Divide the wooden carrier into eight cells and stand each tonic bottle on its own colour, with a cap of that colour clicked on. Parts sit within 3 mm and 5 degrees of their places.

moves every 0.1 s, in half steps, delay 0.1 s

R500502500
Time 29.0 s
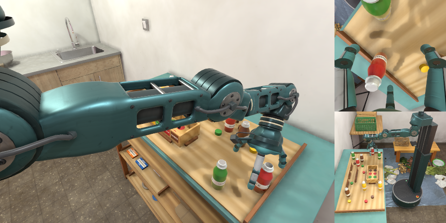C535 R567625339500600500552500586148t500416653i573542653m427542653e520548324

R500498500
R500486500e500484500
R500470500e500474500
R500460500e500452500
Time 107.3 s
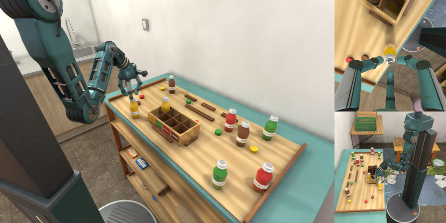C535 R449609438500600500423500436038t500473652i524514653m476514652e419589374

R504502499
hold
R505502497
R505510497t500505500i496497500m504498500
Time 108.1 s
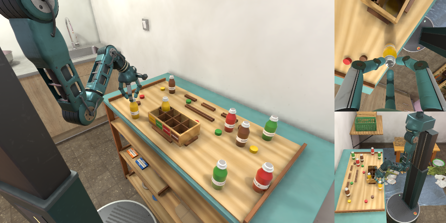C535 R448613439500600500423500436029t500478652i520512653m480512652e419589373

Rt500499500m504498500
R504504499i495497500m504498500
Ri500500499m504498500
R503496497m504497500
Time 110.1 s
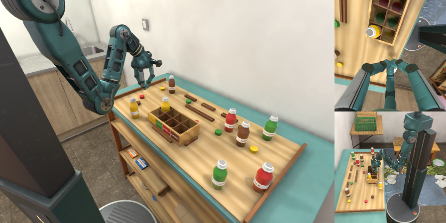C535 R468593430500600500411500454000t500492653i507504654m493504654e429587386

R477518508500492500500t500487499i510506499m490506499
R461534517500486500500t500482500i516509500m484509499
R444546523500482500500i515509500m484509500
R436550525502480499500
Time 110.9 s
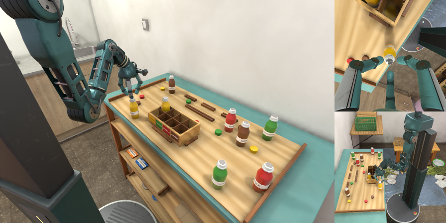C535 R449608438501600499422500437038t500473653i523514652m476514653e420589375

hold
hold
R503500497
hold
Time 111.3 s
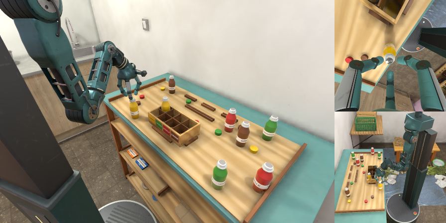C535 R448609438501600500423500436038t500473653i524514652m476514653e419589374

hold
R508500498
hold
hold
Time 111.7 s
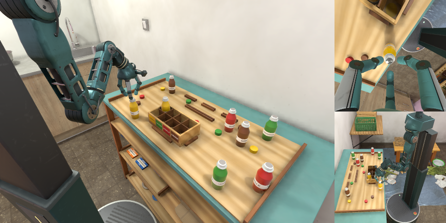C535 R449608438501600500423500436038t500473653i524514652m476514653e419589375

R506502498
hold
hold
R501506498
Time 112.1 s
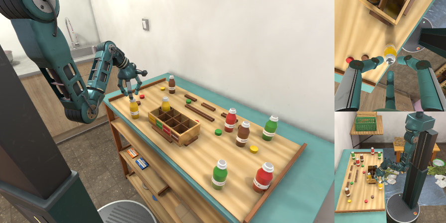C535 R449608438501600500423500436038t500473653i524514652m476514653e420589375

R499512496502500501500
R499520496
R501526498
R503520497
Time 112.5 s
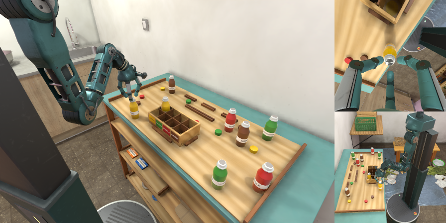C535 R448611438500600501423501437038t500473653i524514652m476514653e419589373

R504510499
hold
hold
hold
hold
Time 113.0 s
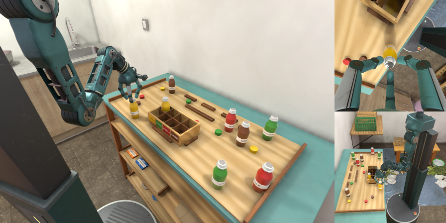C535 R448613438500600501423501436038t500473653i524514652m476514653e419589372

R501504498t500505500i496498500m504498500
R501506498t500506500m505497500
Rt500506500i496498500
Rt500506500i496498500m505497500
Rt500506500i496498500m505497500
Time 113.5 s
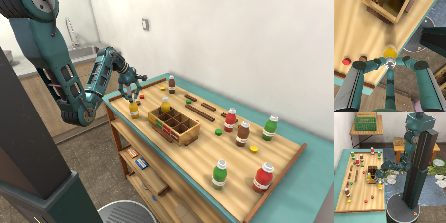C535 R448614438500600501423501436028t500479653i520512652m481511653e418589372

Rt500506500i496498500m505497500
Rt500500499i499500500m505497500
R503500497t500504498i496498498m504498498
R507492496500502500500t500511495i488493494m511494494
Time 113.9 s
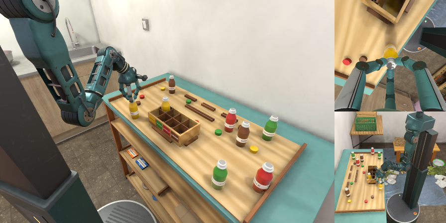C535 R448614438500600501423501436022t500482653i519511653m484509653e418589372

R513478494500504500500t500514494i484491492m514492491
R528456488500508500500
R542440480500512500500i485491492
R553432475500516500500t500514494i483490491m515491491
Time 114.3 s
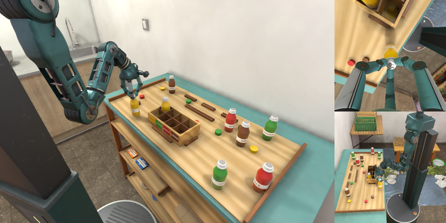C535 R452607437500600501420501440019t500484652i517510652m485508652e420589375

R561434473498518501500t500515493i481489490m517490490
R570448469498520501500t500517492i479488488m519489488
R576468467500522500500
R578490467500524500500
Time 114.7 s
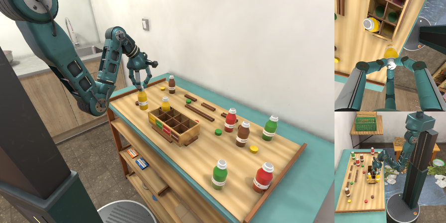C535 R466594431500600501412501452019t500484653i517510652m485508652e428587385

R574504466498524501500
R553510473500518500500
R528510482499510498500
R508506490
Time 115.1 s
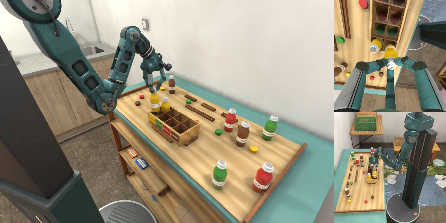C535 R480595425499600501406499466019t500484652i517510652m485508652e434586385

hold
hold
hold
hold
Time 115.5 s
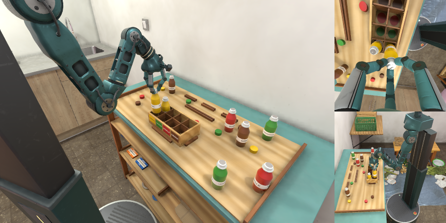C535 R480595425500600500406500467019t500484652i517510652m485508652e433586385

hold
R510502497
R510504497
hold
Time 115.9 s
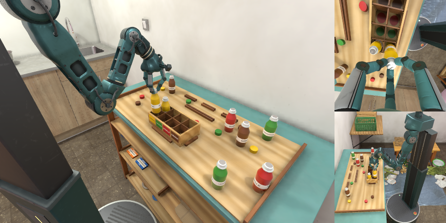C535 R480595425500600500406500467019t500484652i517510652m485508652e433586385

hold
hold
R497498497
R496502499
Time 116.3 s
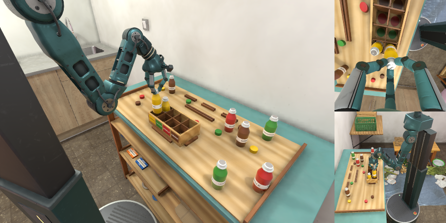C535 R481596425500600500406500467019t500484652i517510652m485508652e433586385

R496512501501500502500
R500530500
R504550499
R503560497
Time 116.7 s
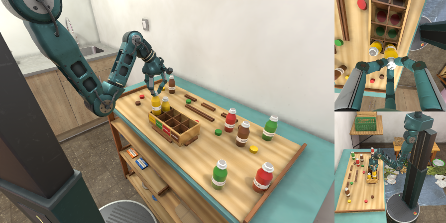C535 R481600426499600500406499467019t500484653i517510652m485508652e432587383

R501556498
R499542498
R499526496m520490488
R499512496m520490488
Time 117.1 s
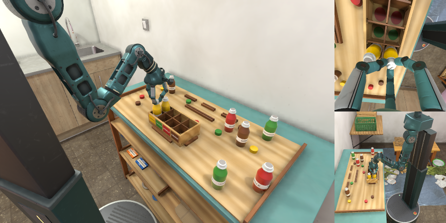C535 R481611426499600500406499467019t500484653i517510652m485508652e427588378

Ri479487487m520490488
Rt500516492i479487487m520490488
Ri479487487m520490488
Ri479487487m520490488
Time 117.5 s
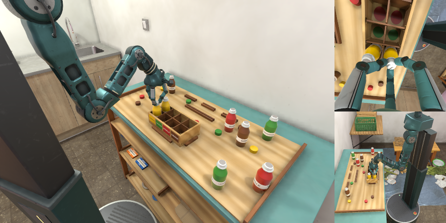C535 R481612426499600500406499467019t500484653i517510652m485508652e426589377

Ri479487487m520490488
Ri479487487m520490488
R495500497i479487487m520490488
R495498497i479487487m520490488
R497498497i479487487m520491488
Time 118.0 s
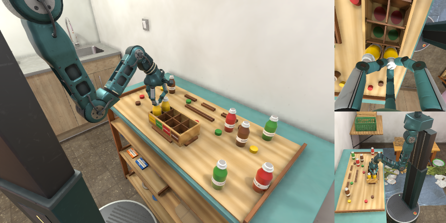C535 R481612426499600500406499467019t500484653i517510652m485508652e426589377

Ri479487487m520491488
Ri479487487m520491488
Ri479487487m520491488
Rt500509496i488493494m512495494
Rt500501500i499499500m501499500
R499498496t500499500i501500500m499500500
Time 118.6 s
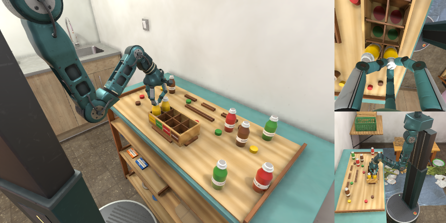C535 R480611425499600500406499467019t500484653i517510652m485508652e426589377

R499496496t500499500i501501500m498501500
R499494498t500498499i501501499m498501499
R501490498t500498499i502501499m498501499
R502486493500502500500t500491500i507504500m494504500
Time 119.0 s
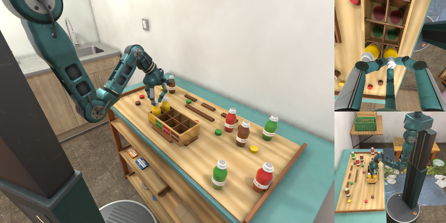C535 R480611425499600500406499467023t500482653i519511653m483510652e426589377

R507482486500504500500i505503500m494504500
R518480468500508500500i503502500
R534480441500516500500
R545486422500522500500
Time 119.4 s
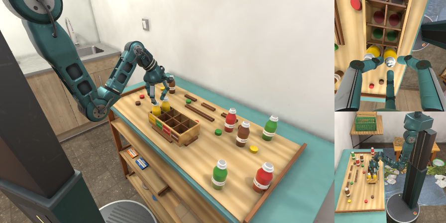C535 R482607422499600500405499470037t500473653i524514652m478513652e428588378

R553494411500526500500
R554500407500528500500
R554504407498528501500
R554506409498528501500
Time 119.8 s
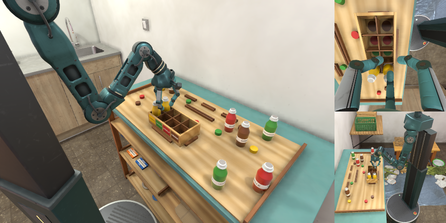C535 R493605404499600501401499488038t500473653i524514652m477513652e430588375

R554504409499528498500
R554504409499530498500
R554504409498530499500
R554504407498528499500
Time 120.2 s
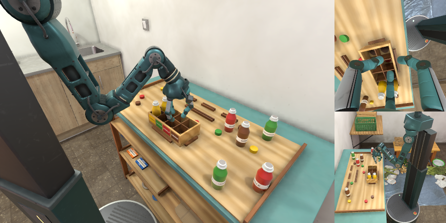C535 R505605385499600501401499510038t500473653i524514652m477513652e436587372

R554504407499528498500
R554504409500528500500
R552504409498524501500
R554504409498522499500
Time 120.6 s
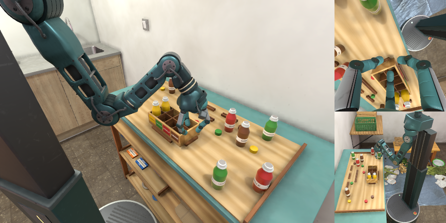C535 R517606365499600501405499532038t500473653i524514652m477513652e445585368

R554504409499524498500
R552504409499524498500
R549506414498524499500
R543508428498522499500
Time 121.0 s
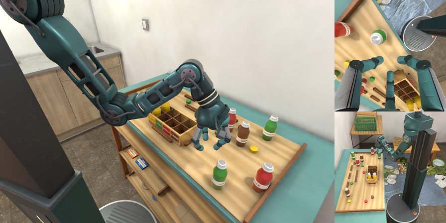C535 R528607345499600501412499548038t500473653i524514652m477513652e455580361

R528512451499514498500
R514512474499508498500
R505508488
hold
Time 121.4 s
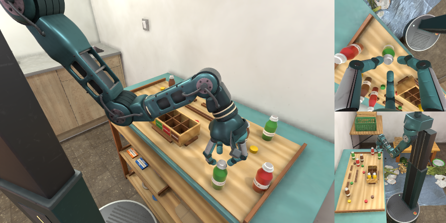C535 R535609334500600501419499558038t500473653i524514652m477513652e461577357

hold
hold
hold
hold
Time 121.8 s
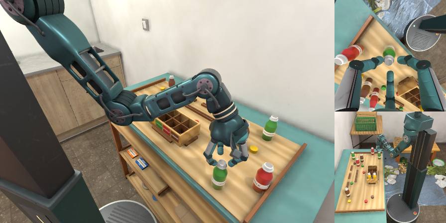C535 R535609334500600500419500558038t500473653i524514652m477513652e461577357

R500504500
hold
hold
hold
R501506498501500502500
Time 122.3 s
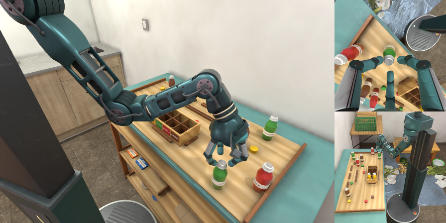C535 R535609334500600500419500558038t500473653i524514652m477513652e461577357

R504512499
R504520501
R502526499
R499518498
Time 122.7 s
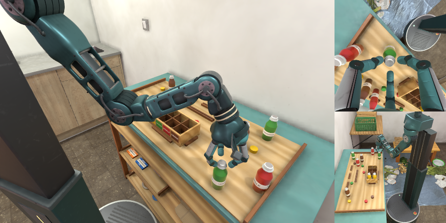C535 R536611334499600500419499558038t500473653i524514652m477513652e461577357

hold
hold
R499506496t500504499i498499500m501499500
R499508498t500506499i496498500m503498500
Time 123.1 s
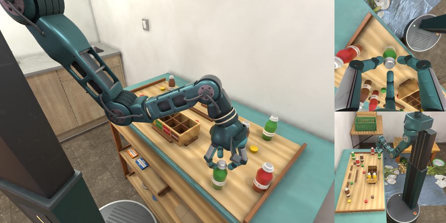C535 R536613334500600500419500558038t500473653i524514652m477513652e461577357

R499506498
Rt500505500i496498500m503498500
Rt500504500i496498500m503498500
Rt500504500i496498500m503498500
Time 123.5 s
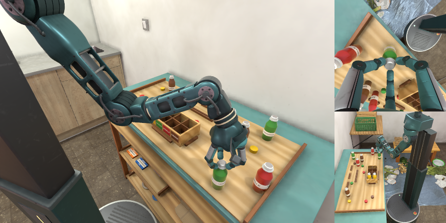C535 R536614334500600500419500558028t500479652i520512652m480512652e460577357

Rt500498500i496498500m503498500
R500500500i496498500m504498500
R496490507500498500500i496498500
R491478519500496500500i496498500m501499500
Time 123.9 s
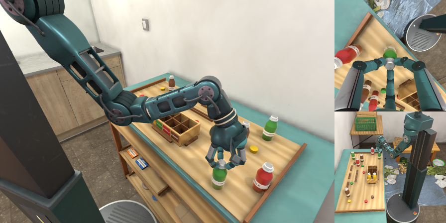C535 R536613335500600500418500558023t500478652i516509653m484509652e460577358

R481470544500490500500t500504499i497498498m503498498
R471466570500486500500t500510497i491495495m510494495
R465464586500482500500t500515494i485491491m516491491
R462466591501482502500t500514493i483490489m517490490
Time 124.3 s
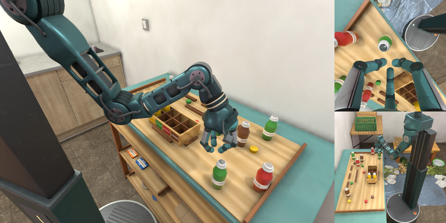C535 R531607347500600500414500551010t500484651i510506650m489506650e458579361

R462466591502482501500t500498503i503502504m496502504
R462466591502482501500t500496505i504502505m496502505
R462466591501480502500i503502504
R462468591501480502500t500502501i499499502m501499502
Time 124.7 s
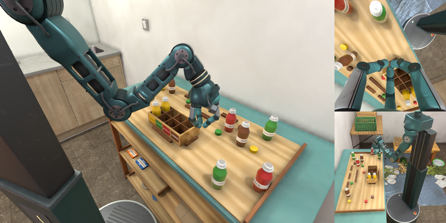C535 R523599367500600500408500539007t500486652i509505652m490506651e454581369

R461476593502480501500t500505500i496498501m503498501
R461484595502482499500t500506500i496498500m504498500
R461492595500482500500t500505500i496498500m505497500
R461498595501480502500t500505500
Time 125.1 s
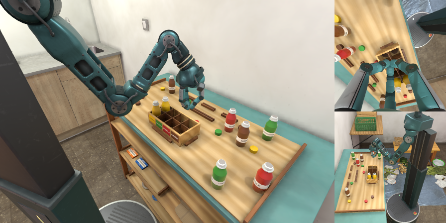C535 R514594389500600500403500525001t500491653i507504653m492505653e452582377

R460502598502480501500t500504498i493496497m506496497
R460504598502480501500t500505497i492495496m507496496
R463504593502480501500t500505497i493496496
R465504584500482500500i493496496
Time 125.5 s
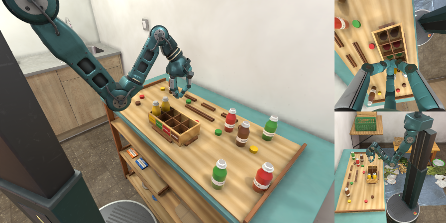C535 R505594410500600500400500509000t500492653i506504654m493504653e448582385

R473506563500488500500
R484508540502492499500
R493506514
hold
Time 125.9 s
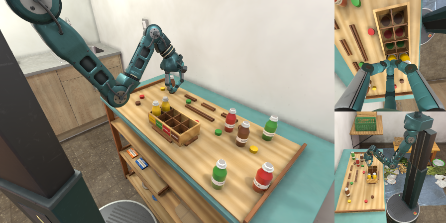C535 R500595423500600500400500501000t500492653i506504654m493504653e445581390

R501502496
hold
R501502496i494497496
R506502484500502500500t500499499i500500498m500500498
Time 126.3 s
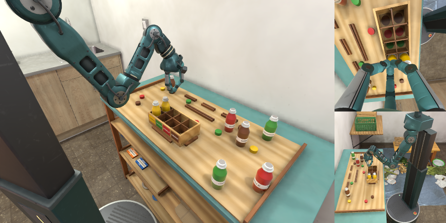C535 R500595423500600500400500501000t500492653i506504654m493504653e445582390

R512504468500506500500t500488500i510506499m490506499
R522508442501512502500t500481499i517510499m483510499
R532512419501516502500t500483500
R537514405500518500500
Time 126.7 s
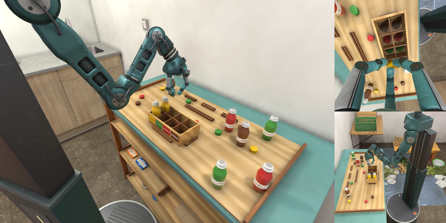C535 R504596414499600500400499507024t500479652i516509652m483510652e445582387

R538514403499518498500
R540514402499518498500
R540516402500518500500
R538516401500520500500
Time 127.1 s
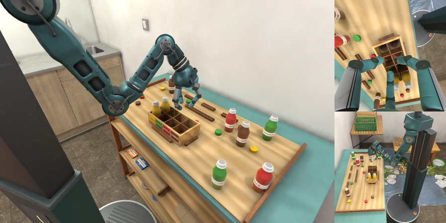C535 R513599394500600501402499521039t500473652i524514652m476514652e447583379

R540514402499520498500
R540514402498518501500
R540514400498518501500
R538514403499520498500
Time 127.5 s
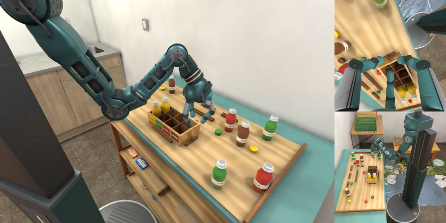C535 R521602372499600501406499535039t500473652i524514652m476514652e451583372

R538514403499520498500
R538514403499518498500
R538514403498518501500
R537516407498518501500
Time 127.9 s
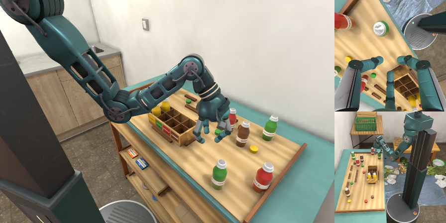C535 R530605351499600501412499548039t500473652i524514652m476514652e456580364

R535518414499516498500
R525518437499512498500
R513516463499508498500
R506510484
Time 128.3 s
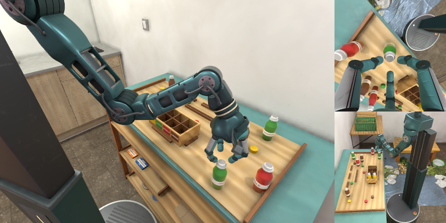C535 R536608336499600501418499557039t500473652i524514652m476514652e462576357

R500506494
R498502499498500501500
hold
hold
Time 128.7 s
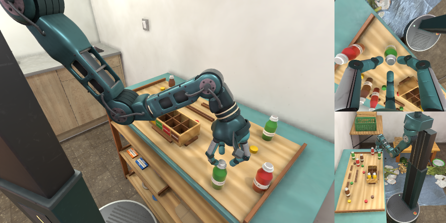C535 R537609335500600500419500558039t500473652i524514652m476514652e462576357

R498508499
R496514499
R496520499
R499524498
